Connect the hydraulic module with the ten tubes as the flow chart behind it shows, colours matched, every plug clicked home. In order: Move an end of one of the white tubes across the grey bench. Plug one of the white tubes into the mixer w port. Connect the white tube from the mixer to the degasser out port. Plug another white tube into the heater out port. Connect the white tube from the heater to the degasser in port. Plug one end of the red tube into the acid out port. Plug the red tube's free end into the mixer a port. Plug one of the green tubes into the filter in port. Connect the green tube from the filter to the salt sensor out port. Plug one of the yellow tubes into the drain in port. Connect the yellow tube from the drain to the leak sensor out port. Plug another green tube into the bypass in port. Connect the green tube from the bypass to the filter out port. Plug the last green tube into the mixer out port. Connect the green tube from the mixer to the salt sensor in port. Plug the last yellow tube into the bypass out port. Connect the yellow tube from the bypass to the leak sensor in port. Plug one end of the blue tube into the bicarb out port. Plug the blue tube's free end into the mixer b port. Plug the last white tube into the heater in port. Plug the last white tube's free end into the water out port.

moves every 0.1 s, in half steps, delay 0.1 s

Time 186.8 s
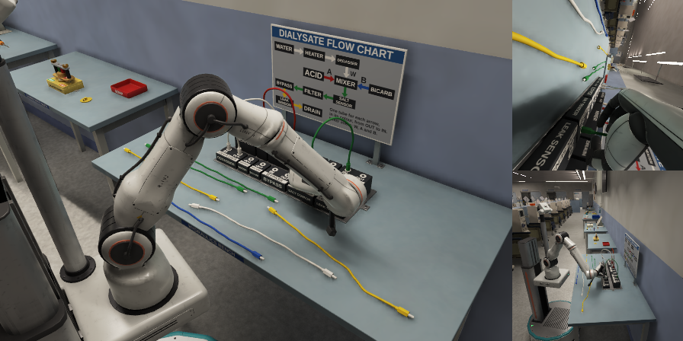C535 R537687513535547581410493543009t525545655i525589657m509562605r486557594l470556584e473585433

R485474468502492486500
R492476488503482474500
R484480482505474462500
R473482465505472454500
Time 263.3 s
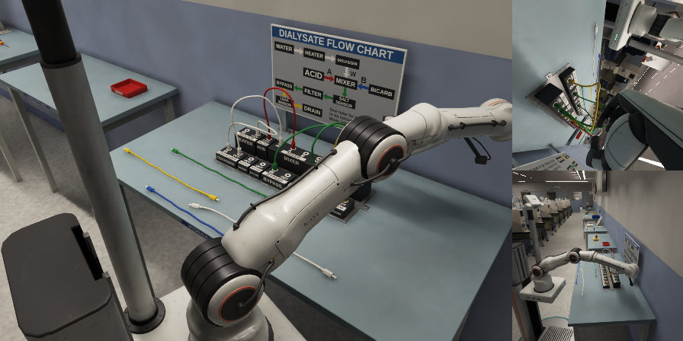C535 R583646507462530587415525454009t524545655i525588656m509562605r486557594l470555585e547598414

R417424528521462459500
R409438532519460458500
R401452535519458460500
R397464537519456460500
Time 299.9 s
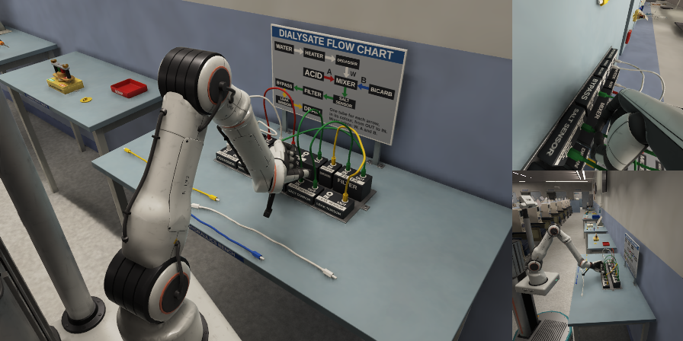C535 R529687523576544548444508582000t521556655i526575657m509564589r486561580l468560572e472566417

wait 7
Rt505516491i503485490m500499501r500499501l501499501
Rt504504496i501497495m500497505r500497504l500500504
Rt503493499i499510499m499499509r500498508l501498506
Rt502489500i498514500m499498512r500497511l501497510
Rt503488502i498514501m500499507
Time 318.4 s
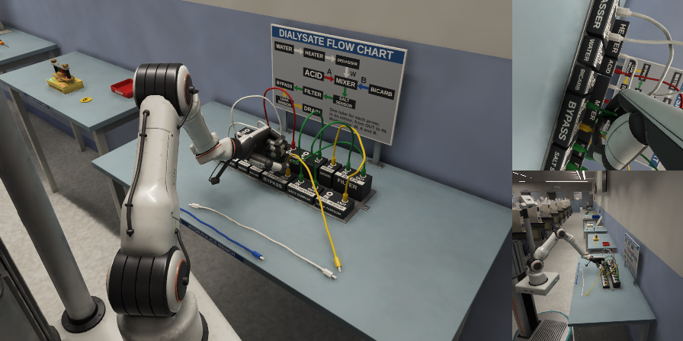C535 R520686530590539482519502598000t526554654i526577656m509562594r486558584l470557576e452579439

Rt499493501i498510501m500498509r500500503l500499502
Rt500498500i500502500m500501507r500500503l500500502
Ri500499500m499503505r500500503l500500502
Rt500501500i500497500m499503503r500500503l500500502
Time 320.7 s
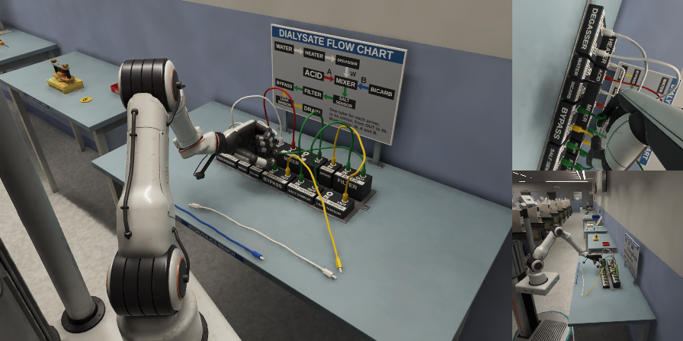C535 R509679528590538481520501598009t524545654i525590657m509562605r486558594l470555585e447575435

R495488388534540489500
R485478388536546487500i500497499
R489480398536550485500i500499499
R500486410536552483500
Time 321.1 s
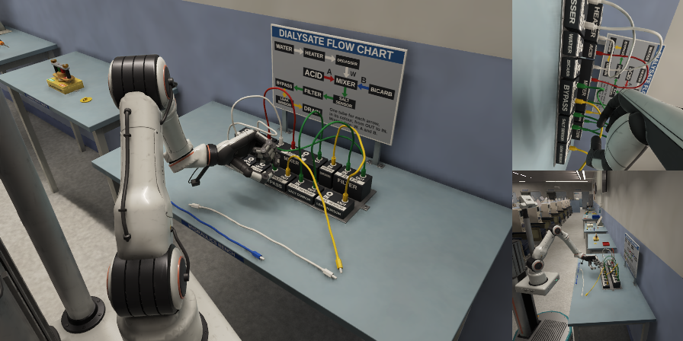C535 R508676506586540467544476587009t524545655i525588657m509562606r486558594l470555585e443572432

R510494420536554483500i500501500
R516500428534554483500
R520502432532554485500
R518502434534554485500
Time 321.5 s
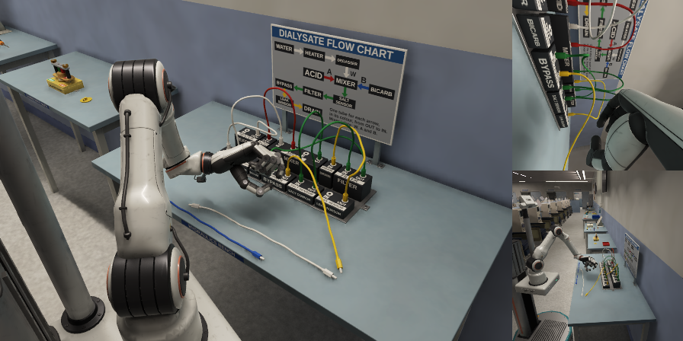C535 R508675487574544449567450555009t524545655i525589656m509562606r486558594l470555585e442577437

R516498432536554483500
R514494432534552483500
R510490432534552485500
R508488434534552485500
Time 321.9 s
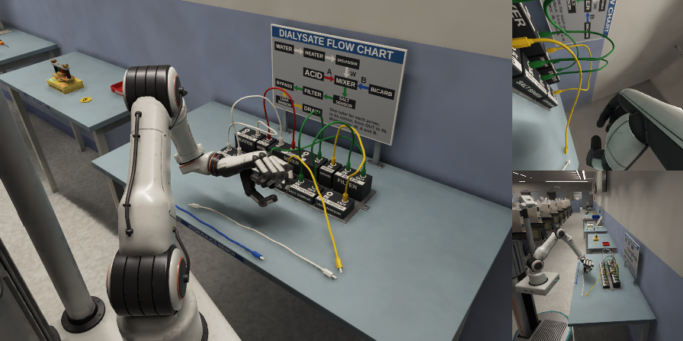C535 R510675472557553437574433511009t524545655i525589656m509562606r486558594l470555585e447580441

R510486436534552485500
R510484440534554485500
R510484442534554485500
R511486446532554483500
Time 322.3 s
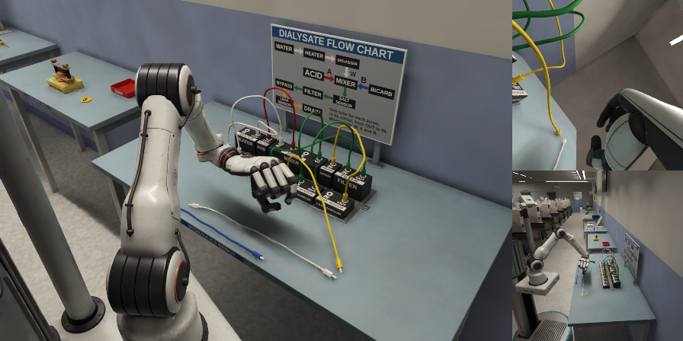C535 R511673459538565434561429465009t524545655i525589656m509562606r486558594l470555585e454579439

R515486450530554485500
R517488452530554485500
R521490457530556485500
R523492463528556485500
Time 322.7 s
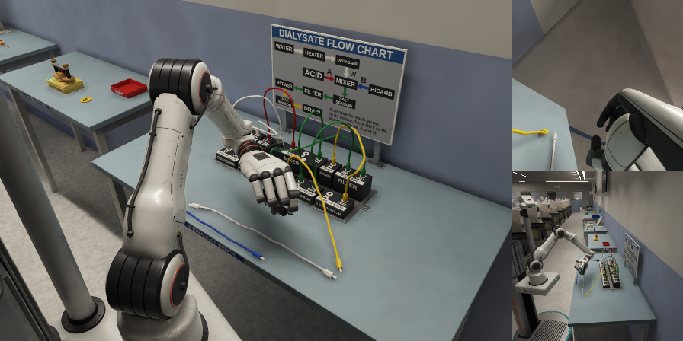C535 R513671449521577441532437429009t524545655i525589656m509562606r486558594l470555585e463575433

R529496471526556487500
R533500475526556487500
R539506481526556487500
R540512485524556487500
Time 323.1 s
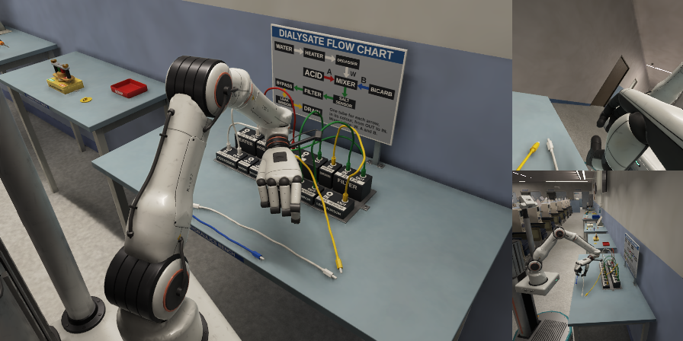C535 R518671443508587452491453412009t524545655i525589656m509562606r486558594l470555585e473573427

R548518489524558487500
R552522493526556489500
R556526495526556489500
R558532496526556489500
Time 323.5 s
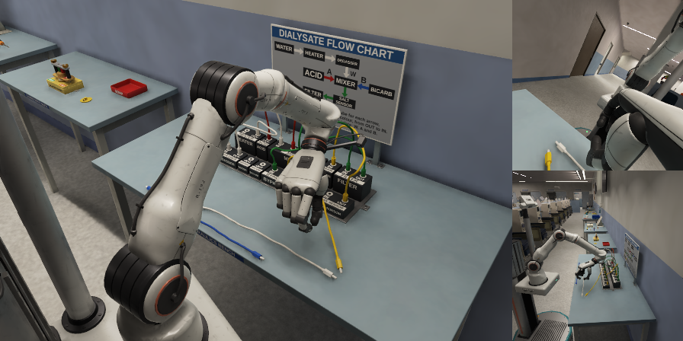C535 R528676442499595467449472419009t524545655i525589656m509562606r486558594l470555585e485575422

R558536496526554487500
R554540497526554487500
R546542501524548489500
R536542503522540491500
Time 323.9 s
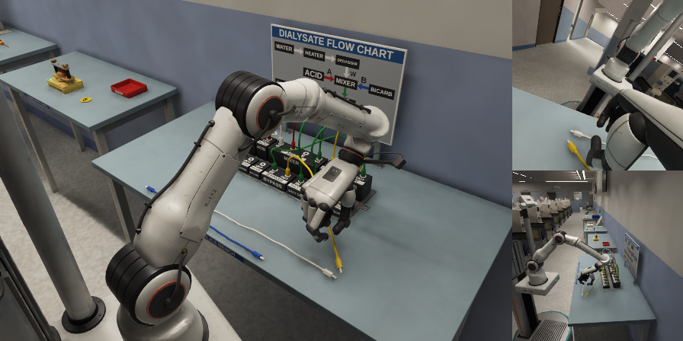C535 R540685443498599485417490445009t524545655i525589656m509562606r486558594l470555585e496578416

R520540505516526492500
R508534504510512494500
R502520504
R498506500
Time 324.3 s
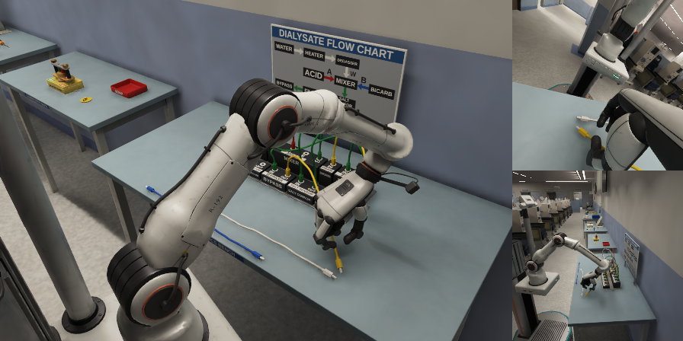C535 R546694445501600495407499464009t524545655i525589656m509562606r486558594l470555585e501580413

hold
R498498498
hold
R498508500
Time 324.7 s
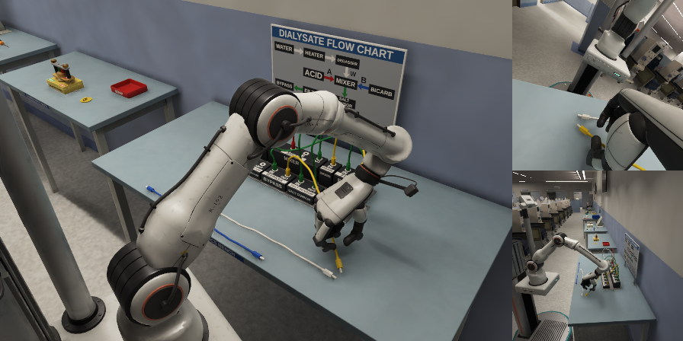C535 R546694445501600496407500464009t524545655i525589656m509562606r486558594l470555585e501580412

R494518502
R492528504
R494530506502500500500
R494528504
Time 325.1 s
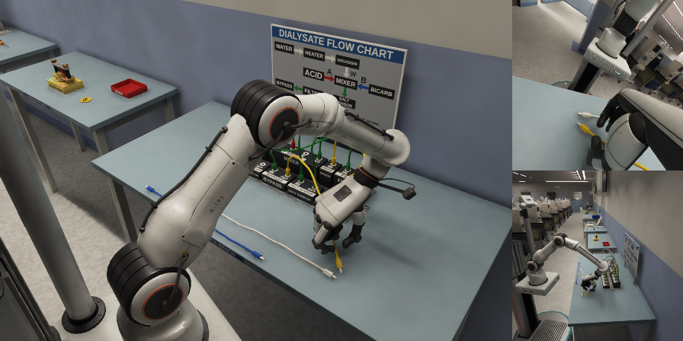C535 R545698446502600496407500463009t524545655i525589656m509562606r486558594l470555585e502581413

R496520502
R498514502
R498508500
R498502500
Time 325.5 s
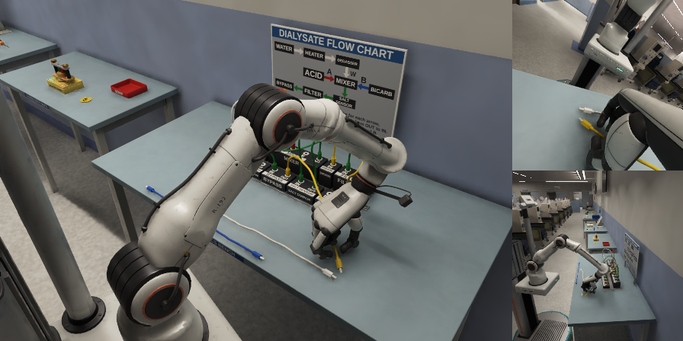C535 R544703447501600497407500464009t524545655i525589656m509562606r486558594l470555585e503583415

hold
R500498498
hold
Rt500503500i500498500
R500498500t500505500i500495500
R502498500
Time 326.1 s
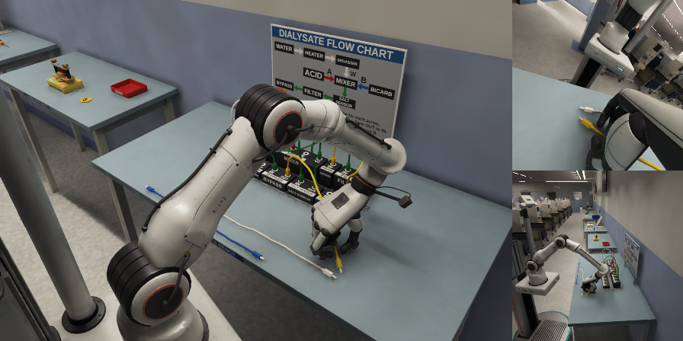C535 R544704447501600497407500464008t524546655i525588656m509562606r486558594l470555585e503583415

Rt500503500i500495500
Rt500502500i500495500
Rt500502500i501495500
Rt500503500i501495500
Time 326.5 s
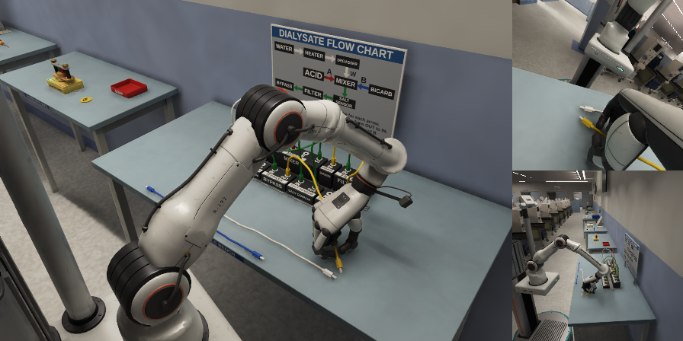C535 R545704447501600497407500464001t524550655i525583657m509562606r486558594l470555585e503584415

Rt500503500i501495500
Rt500504500i500495500
Rt500504500i500494500
R498496498t500505500i500494499
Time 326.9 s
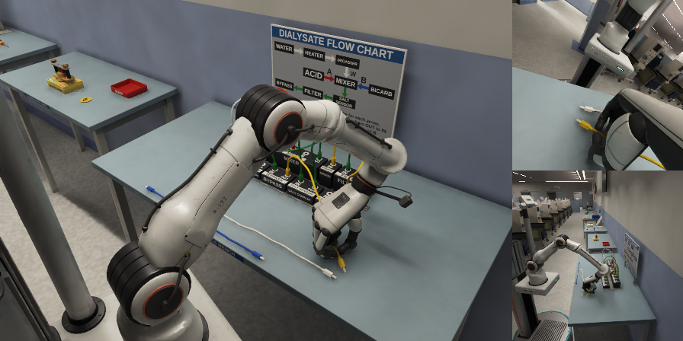C535 R545704447501600497407500464000t524553655i526578658m509562606r486558594l470555585e503584415

R498490498t500501499i500497499
R500482498t502508496i502491495m500500498r500500498l500500498
R500470498t502515492i503485491m500499495r500500496l501500496
R500460498t503521488i504480487r500500496
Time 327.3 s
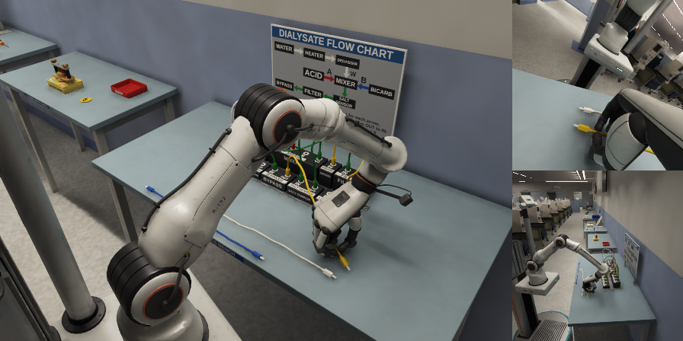C535 R545702447501600497407500464000t524553656i526576658m509562605r486558593l470555584e502583415

R498456498t503520489i504482488m500500495r500500496l501501496
R500460498m500500495r500500496l501501496
R498476498r500500496
R498492500m500500496r500501496l500501497
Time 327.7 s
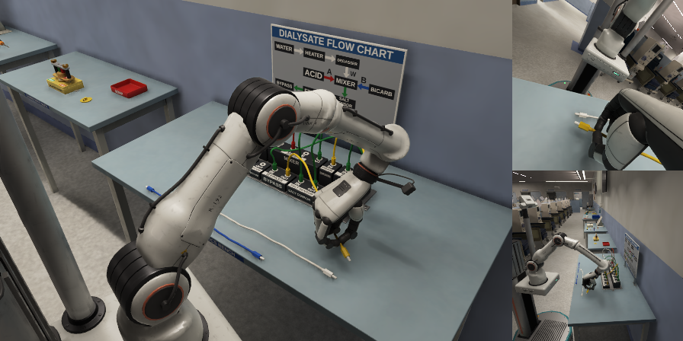C535 R545693447502600497407501463000t525556654i527573656m509561598r486557588l470556579e500579413

Rm500500496r499501496l500501497
Rm500500496r499501496l500501497
Rm500500496r499501496l500501497
R500496500m500501497
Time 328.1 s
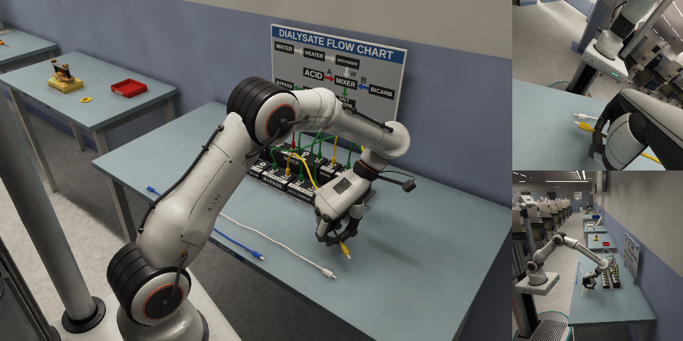C535 R545693447501600497407500464000t525556654i527573656m509561593r486558583l470558575e500579413

R500482508508500502500r500502498l500501498
R501464520516500506500m500502498r500502498l500501499
R503440534528502511500
R505424546536502515500r499502499
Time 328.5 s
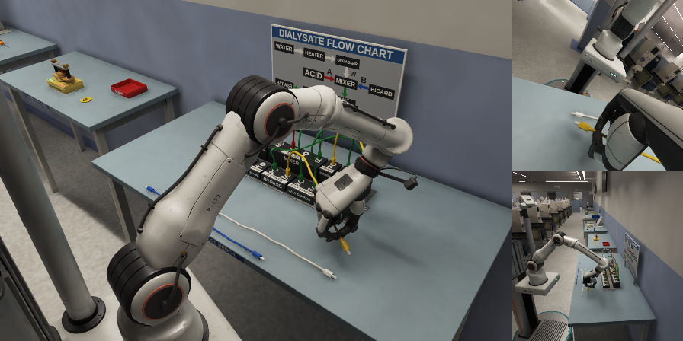C535 R545689450499600503407500464000t525556654i527573656m509563590r486560580l469559573e499578412

R504406558544502517500
R502402564548502517500
R504396566552504519500
R506398566552502519500
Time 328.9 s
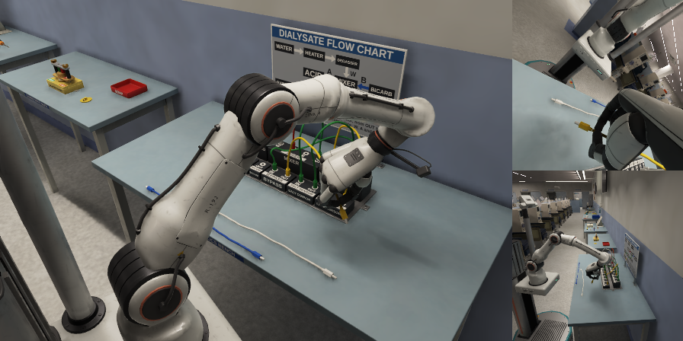C535 R545670464488594533406500465000t525556654i527573656m509564589r485561580l469559572e499575407

R506400568552502519500
R504402570552502519500
R506404572554502519500
R508412578556502519500
